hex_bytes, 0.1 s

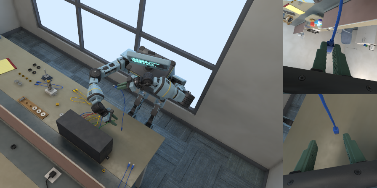R -33 1411 1003, 68 73 -4, -6 1 -100, 50. L -25 1008 999, -86 50 6, -7 0 -100, 13. Base. Camera 1568, 9 72 68, 99 -12 0

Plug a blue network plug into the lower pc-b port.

7E981F8917C880B82D8C3800800800800800800FFF800800800
